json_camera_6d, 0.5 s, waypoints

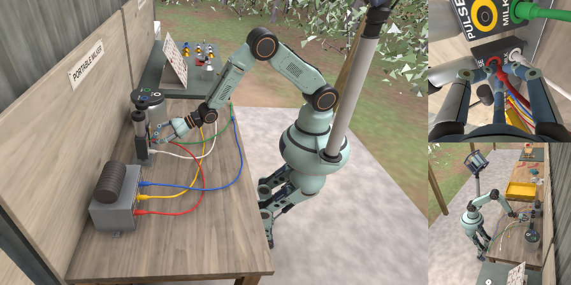R -249 -11 1049, -88 47 0, 47 88 6, 13, tips 0 -14 146, 14 6 145, -13 6 146. Base. Camera 1607, 8 -78 -63
{"arm": {"position": [-0.249, -0.011, 1.049], "rotation": [-0.029, -0.050, 0.998, 0.471, 0.880, 0.058], "gripper": 0.013, "thumb": [0.000, -0.014, 0.146], "index": [0.014, 0.006, 0.145], "middle": [-0.013, 0.006, 0.146]}, "base": [0.000, 0.000, 0.000]}

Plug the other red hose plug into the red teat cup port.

{"arm": {"position": [-0.256, -0.010, 1.047], "rotation": [-0.028, -0.050, 0.998, 0.473, 0.879, 0.057], "gripper": 0.000, "thumb": [0.000, -0.005, 0.143], "index": [-0.007, -0.003, 0.133], "middle": [0.008, -0.003, 0.133]}, "base": [-0.001, 0.000, 0.000]}
